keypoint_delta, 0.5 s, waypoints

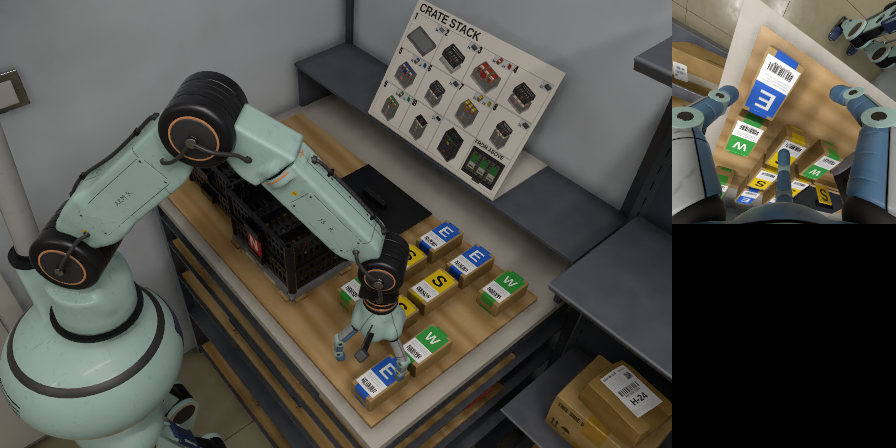R 70 985 636, -1 100 0, -62 -1 78, 111, tips 0 -63 147, 55 32 147, -55 32 147. Base. Camera 1091, 0 71 70, 100 0 0

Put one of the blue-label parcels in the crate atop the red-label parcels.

R506523490505498494499502501t500499500i500500500m500500500 B500500500
